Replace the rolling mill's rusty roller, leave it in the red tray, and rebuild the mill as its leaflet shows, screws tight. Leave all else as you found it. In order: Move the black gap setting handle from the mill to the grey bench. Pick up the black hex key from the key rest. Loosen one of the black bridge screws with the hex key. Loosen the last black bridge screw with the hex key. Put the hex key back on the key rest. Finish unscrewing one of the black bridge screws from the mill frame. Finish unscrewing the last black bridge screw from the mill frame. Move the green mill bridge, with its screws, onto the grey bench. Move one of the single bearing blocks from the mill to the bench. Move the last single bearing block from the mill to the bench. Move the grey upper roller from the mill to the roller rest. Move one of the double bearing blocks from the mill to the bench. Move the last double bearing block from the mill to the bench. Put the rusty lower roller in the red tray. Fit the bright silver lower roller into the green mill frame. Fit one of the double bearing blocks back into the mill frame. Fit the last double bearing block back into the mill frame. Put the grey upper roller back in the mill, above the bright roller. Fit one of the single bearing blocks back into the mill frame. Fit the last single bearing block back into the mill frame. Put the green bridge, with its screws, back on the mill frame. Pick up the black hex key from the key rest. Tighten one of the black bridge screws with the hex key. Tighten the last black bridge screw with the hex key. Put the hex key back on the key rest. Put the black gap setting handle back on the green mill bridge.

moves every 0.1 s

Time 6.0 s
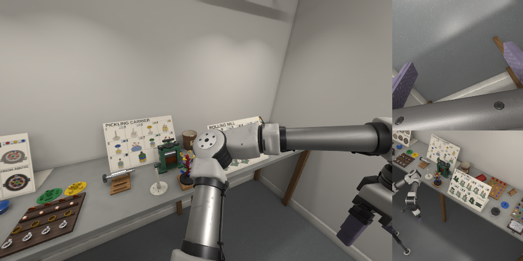C524 R591581289500600500401500485110e511548323 E492524

hold
R500497500
R500490500e500491500
R500482500e500482500
R500476500e500477500
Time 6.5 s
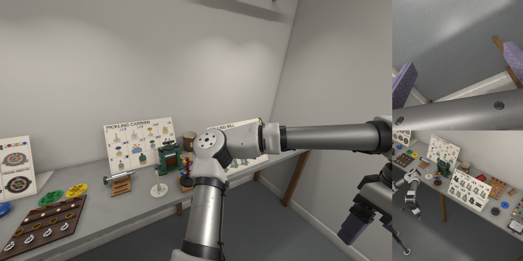C524 R591580289500600500401500485110e511549323 E492524

R500475500e500476499
R500476500e500477499
R500482500e500480500
R500490500e500486502
hold
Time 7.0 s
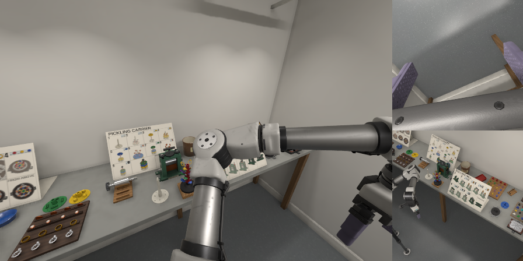C524 R591581289500600500401500485110e511549323 E492524

hold
hold
hold
hold
E511502
E536507
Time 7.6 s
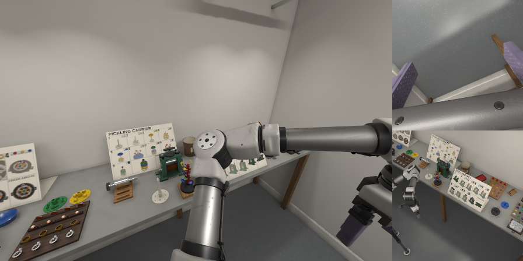C524 R591581289500600500401500486110e512548323 E492524

E571513
E603519
E625523
E632524
E623522
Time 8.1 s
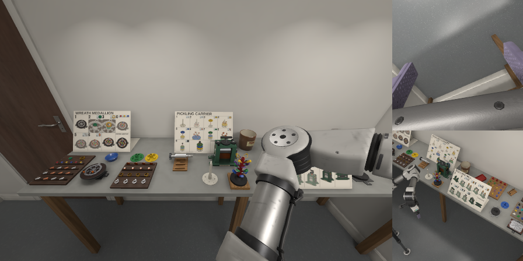C530 R611579237500600500407500536110e558546306 E521530

E598518
E562511
hold
hold
hold
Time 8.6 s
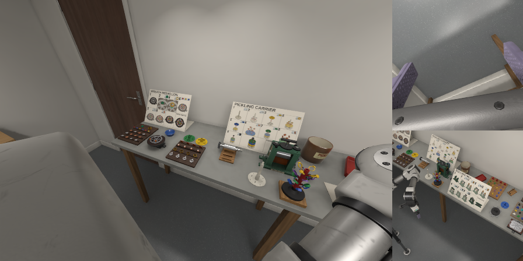C533 R608577199500600500424500566110e582545282 E541533

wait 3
E499501
E486503
E460507
E425512
E392517
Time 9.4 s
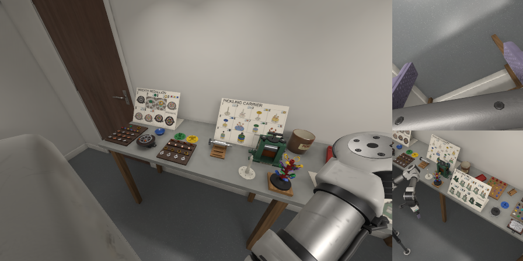C535 R610577213500600500417500555110e574544292 E534534

E368521
E356523
E357523
E372520
E400516
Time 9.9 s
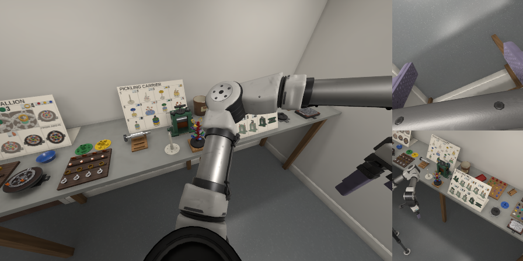C541 R592574290500600500401500487110e513541325 E493541

E436510
hold
hold
hold
hold
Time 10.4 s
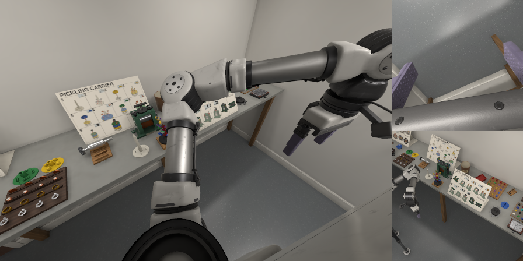C543 R576573309500600500406500465110e491541326 E480543

hold
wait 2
B502498501
B507494503
B513488506
B519483509
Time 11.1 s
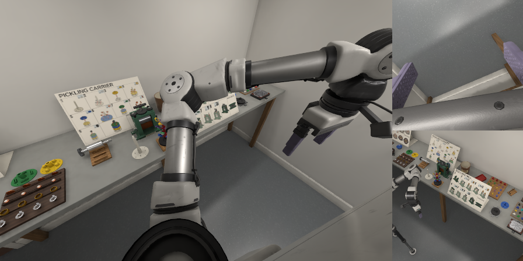C543 R576573309500600500406500465110e491541325 E480543

B524478512
B529473514
B533469516
B538466518
B541463520
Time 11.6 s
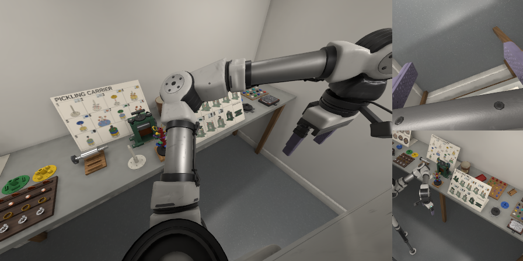C543 R576573309500600500406500465110e491541324 E480543

B544460521
B546459522
B547458523
B547457523
B547457523
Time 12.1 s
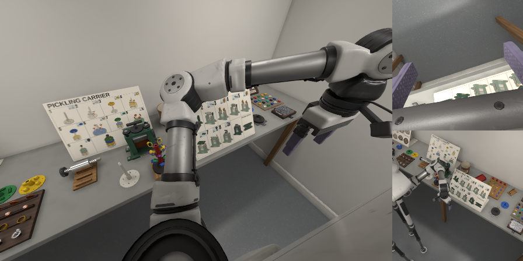C543 R576573309500600500406500465110e491541323 E480543

B546459522
B544461521
B541463520
B538465519
B534469516
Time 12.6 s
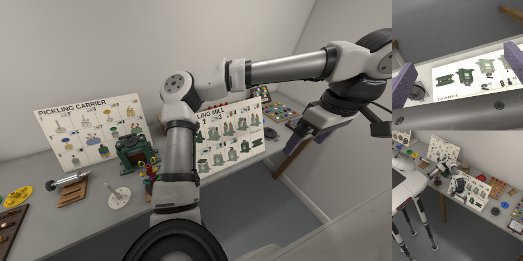C543 R576573309500600500406500465110e491541324 E480543

B530473514
B525477512
B519482510
B513487507
B508493504
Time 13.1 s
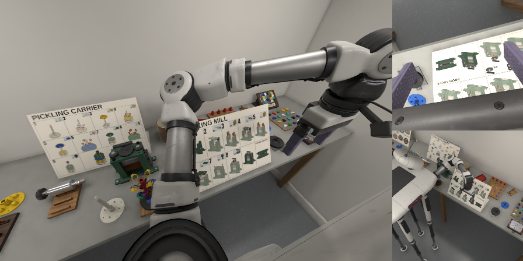C543 R576574309500600500406500465110e491541325 E480543

hold
hold
hold
hold
hold
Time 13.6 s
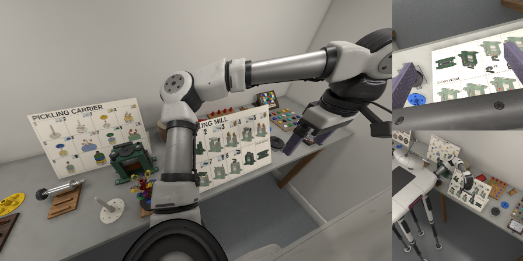C543 R576573309500600500406500465110e491541326 E480543

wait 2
E501500
E515501
E542504
E574507
E595509
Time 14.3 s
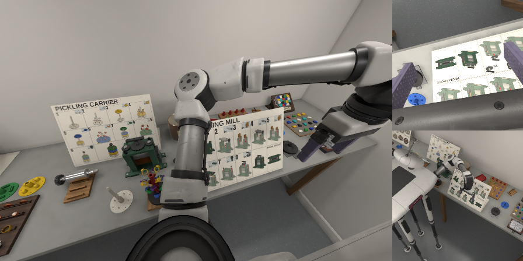C544 R586573298500600500402500478110e504540326 E488544

E596510
E574507
hold
hold
hold
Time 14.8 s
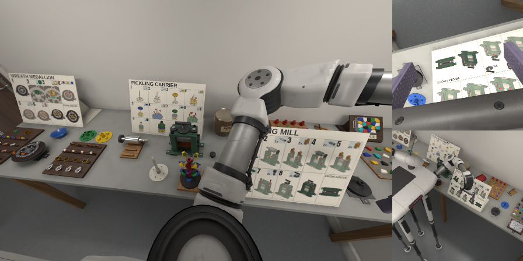C546 R605572264500600500401500514110e539540319 E508546

hold
hold
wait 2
R489499509500496500460
R477498518500491500460
R466496527500487500460
